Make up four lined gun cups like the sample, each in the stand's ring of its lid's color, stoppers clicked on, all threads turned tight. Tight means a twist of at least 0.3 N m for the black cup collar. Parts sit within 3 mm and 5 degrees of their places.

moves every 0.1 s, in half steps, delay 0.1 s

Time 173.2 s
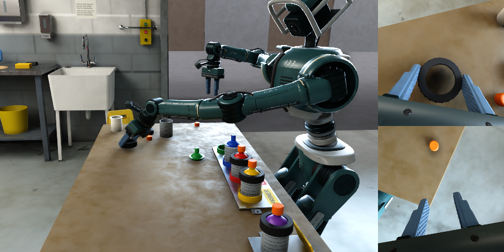C517 R529590667497600498434500575046e594550708 L438618573443575534551500586068e535569520

R501516410483476517532 L564450472502522501500
R501518400480474518500 L580448465500522500500
R501520400479474516500 L587452463500520500500
R501520400477476515500 L590454462500520500500
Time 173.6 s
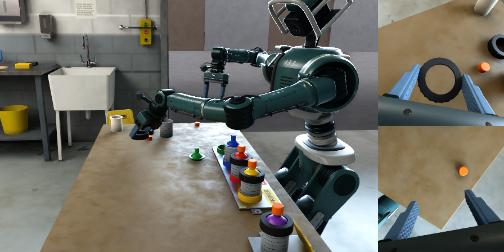C517 R529594644485597481420500560082e591548708 L456606566449574543565500576068e539567492

R501518400477476515500 L592456464500522500500
R504518400479474514500 L593458462500524500500e538480418
R504518400477474512500 L593462462500524497500
R502516399476474511500 L596466462500524497500
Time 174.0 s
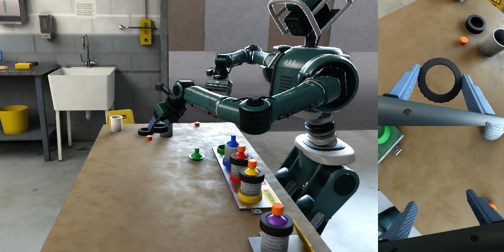C517 R530598624481592465411499545082e585544706 L473597559456574550575501566068e545565478

R504516400474474510500 L596470462500524500500
R504516400474474510500 L598478459500524500500
R506516401474474507500e428486465 L598484459500526500500
R504518400474474507500e423492458 L600490460500526500500
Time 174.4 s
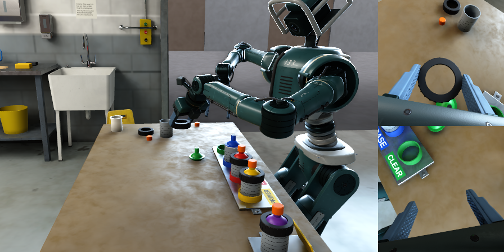C517 R531602599486580442403500524082e567540699 L497591549467574558587501549068e560562459

R504516403475476505500e424504454 L600494460500524497500
R506516401473474504500e424514448 L601498458500524497500
R506516401472474503500e426522439 L601500458500524500500
R506516401473474501500 L601500458500524500500
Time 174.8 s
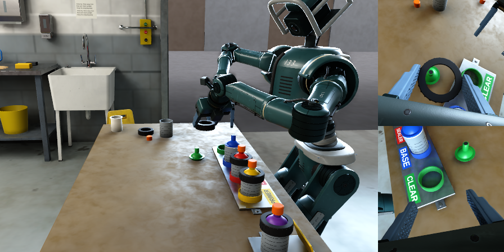C517 R533605580495569427400500506082e554541691 L516590541476575562594501535068e572560450

R506516404474474500500 L593502462501522498500
R507516405473474499500 L581500468501520498500
R507516405474476497500 L557500477500514497500
R506516407474476497500 L534500487498508499500
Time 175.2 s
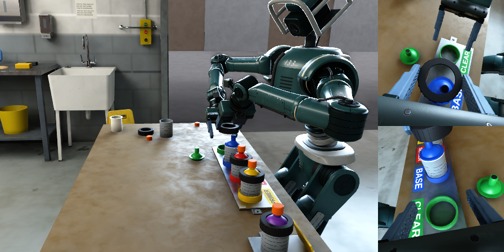C517 R535609556514551415401500484082e539559674 L536590533486575565598500520068e592556441

R505516411475476495500 L516502493500504500500
R506514420478478495500
R505510443484484497500 L500500500
R504506467490492497500
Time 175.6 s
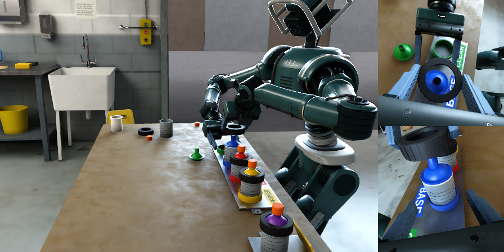C517 R537612540528538412405500469082e537577663 L538590532488575565598500518068e594556441

R501502486494496498500
hold
hold
hold
R503504493 L500510500
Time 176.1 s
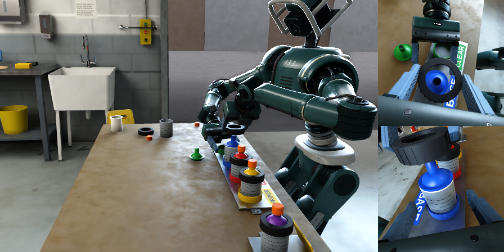C517 R537612537531534411406500467082e538582658 L538590533488575565598500518068e594556441

R505506484 L498520499
R510508475 L498528499
R511510470 L498532499
R510510475 L498530499
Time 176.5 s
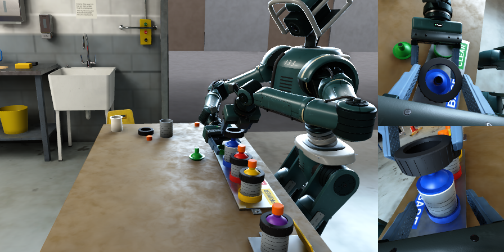C517 R539614532531534411406500467082e537583654 L538595532488575565598500518068e594557441

R510508482 L500526500
R505504491 L500514500
L500504500
R500500500
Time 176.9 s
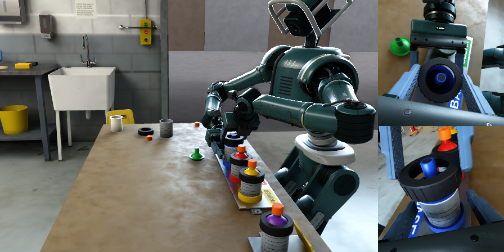C517 R540615529531534411406500467082e536584652 L538600532488575565598500518068e595558441

R500500500500500500460
R500500500500500500460
R500500500500500500460
R500500500500500500460
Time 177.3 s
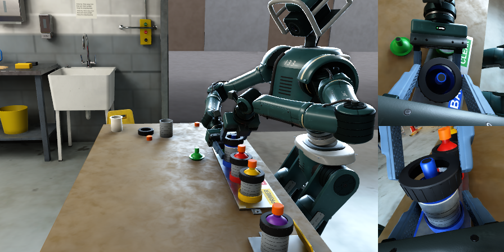C517 R540615529531534411406500467065e536584652 L538600532488575565598500518068e595558441

R500500500500500500460
R500500500500500500490
R500500500500500500490 L500502500
R500500500500500500490 L500508500
L500516500
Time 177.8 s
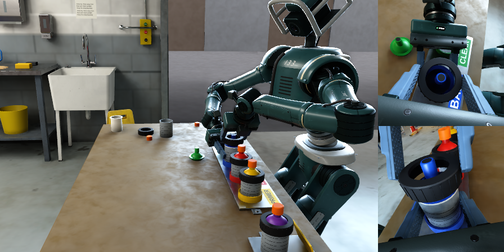C517 R540615529531534411406500467056e536584652 L538600532488575565598500518068e595558441

L500516500
L500514500
hold
hold
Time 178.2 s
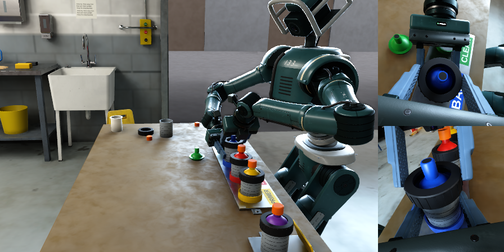C517 R540615529531534411406500467056e536584652 L538603532488575565598500518068e595559441

hold
L499502502500500500518
hold
hold
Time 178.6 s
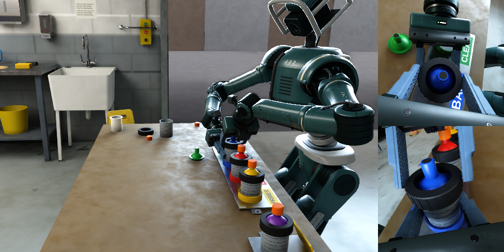C517 R540615529531534411406500467056e536584652 L538603532488575565598500518074e594559441

hold
hold
hold
L500498500497496500500
L498498499491488498500
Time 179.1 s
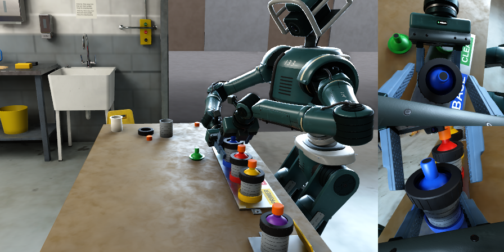C517 R540615529531534411406500467056e536584652 L538603532488575565598500518086e594559441

L497498497479478494500
L497498497469468490500
L495498496463458488500e436496518
L495498493463454483500
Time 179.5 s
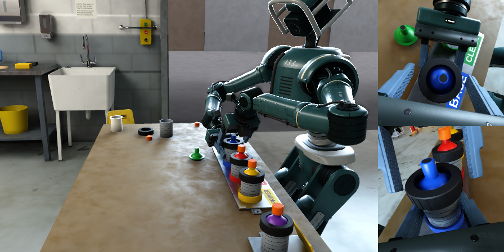C517 R540615529531534411406500467056e536584652 L537603532482584552594499534086e590559442

L498500493465454479500
L501502493465454477500
L502502494467454473500
L505504497472456472500
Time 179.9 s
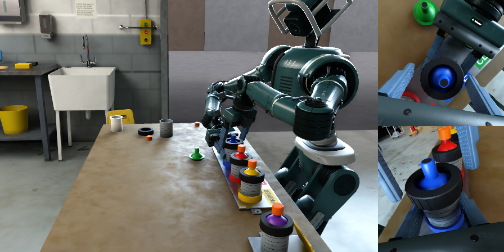C517 R540615529531534411406500467056e536584652 L537603531484597520577500564086e571559450

L506506499477464474500
L503508500485476483500
L503508500495462491500
L503504500500426497500
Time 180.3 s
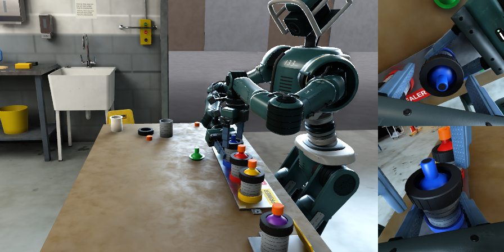C517 R540615529531534411406500467056e536584652 L538604531499600500554500584086e559559459

L500500500500400500500
L499500502500392500500
L500500500500416500460
L500500500500460500460
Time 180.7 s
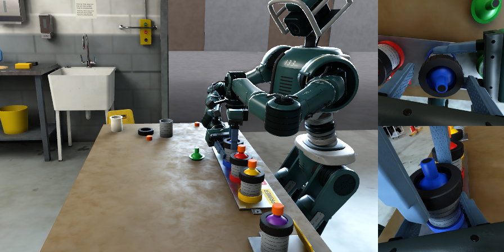C517 R540615529531534411406500467056e536584652 L538605531500600500493500600086e559560460

L500500500500490500460
L500500500500500500460
L500500500500500500460
L500500500500500500490
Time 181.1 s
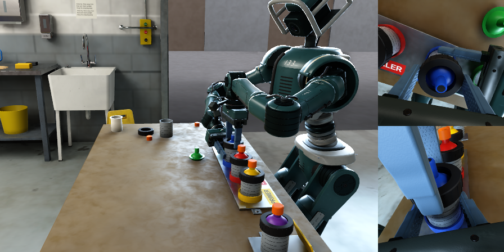C517 R540615529531534411406500467056e536584652 L538605531500600500475500597068e559561460

L500500500500500500490
L500502500500500500490
L500504500500524500500e500494500
L500504500500564500500
L500504500500592500500
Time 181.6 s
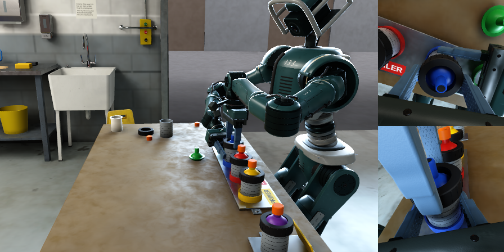C517 R540615529531534411406500467056e536584652 L538605531500600500482500598068e559560460

L500504500500600500500
L501504498500602500500
L500504497500602500500
L500504497500602500500
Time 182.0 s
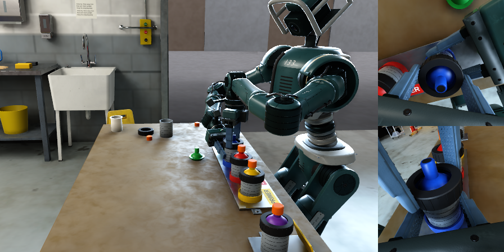C517 R540615529531534411406500467056e536584652 L538605531500600500559500581068e559560460

L500504497500602500500
R500500500500500500500 L500504497500602500500e500492500
L500504497499602502500
L498504496499602502500
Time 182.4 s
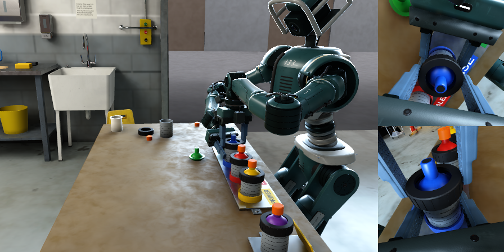C517 R540615529531534411406500467056e536584652 L538605531500600501597500526068e559559459

L497504497500602500500
L497504497500600500500
L497504497499602502500
L497504497499602502500
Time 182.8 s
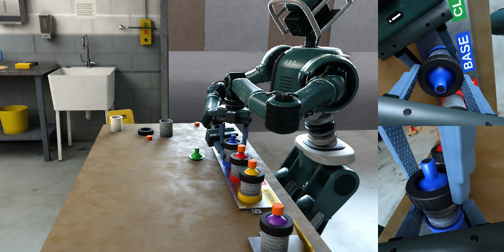C517 R540615529531534411405500467056e536584652 L538605531501600501588500452068e559558459

L497504497499602502500
L497504497499602502500e499492502
L496504499500602500500
L496504499500602500500
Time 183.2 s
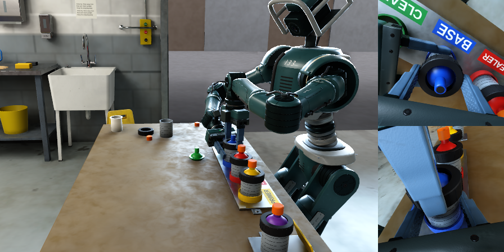C517 R540615529531534411405500467056e536584652 L539605531500600500530500405068e558558459

L496504499499602502500
L496504499500600503500
L497504500500602500500
L496502502500578500500
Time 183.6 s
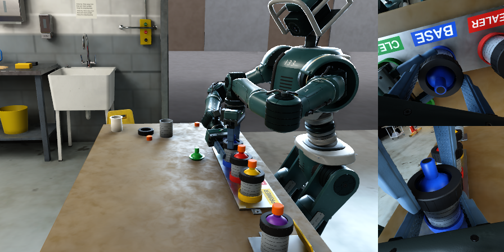C517 R540615529531534411405500467056e536584652 L539605530500600500456500410068e559557459

L496502502500538500500
hold
hold
L497502500502502501511
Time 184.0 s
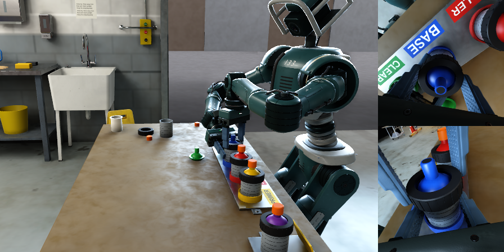C517 R540615529531534411406500467056e536584652 L538605530501600500427500431068e558557459

hold
hold
hold
L500500500499492502500
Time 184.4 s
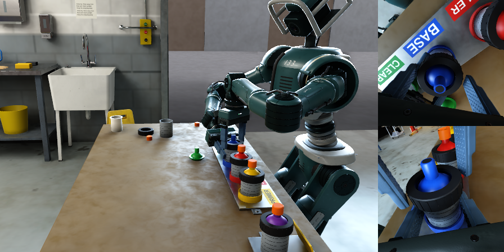C517 R540615529531534411406500467056e536584652 L538606530500600500427500432079e559557459

L500500500500454500500
L500500500500412500500e499496502
L500500500500394500500
L500500500500392500500
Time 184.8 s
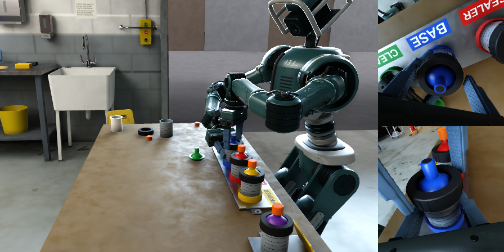C517 R540615529531534411406500467056e536584652 L538606530500600500464500407079e559557459

L500500500500392500500
L500500500500390500500
L500500500500390500500
L500500500500390500500e500500500
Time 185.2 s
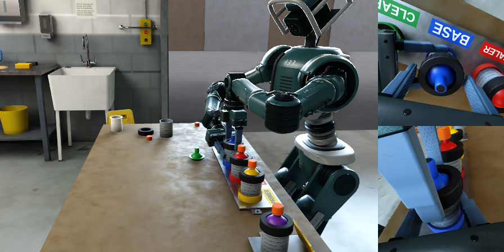C517 R540615529531534411406500467056e536584652 L538606530500600500535500406079e559558459

L500500500500392500500
L500500500500390500500
L500502500500392500500
L500500500500392500500e500498500
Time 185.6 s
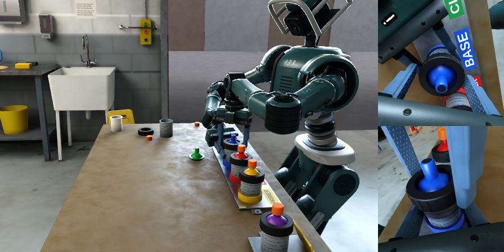C517 R540615529531534411406500467056e536584652 L538606530501600500596499473079e559559460

L500500500500392500500
L500500500500390500500
L502500501500390500500
L500500500499390502500
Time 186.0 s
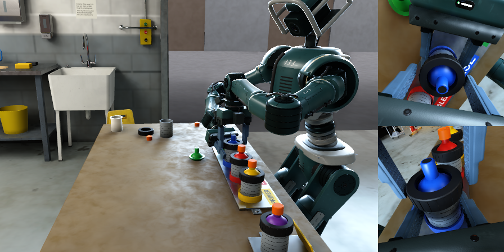C517 R540615529531534411406500467056e536584652 L538606530501600500590499544079e559559459

L500500500499390502500
L499500502500390500500e499500502
L499500502500390500500
L500500500500392500500
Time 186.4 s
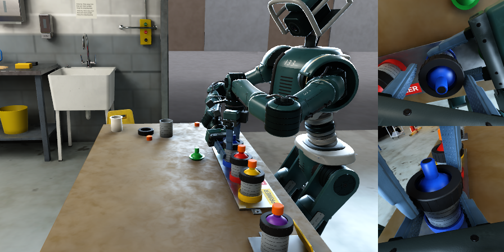C517 R540615529531534411406500467056e536584652 L538606530500600500528500596079e559560460

L500500500500392500500
L500500500500398500500
L500500500500436500500
hold
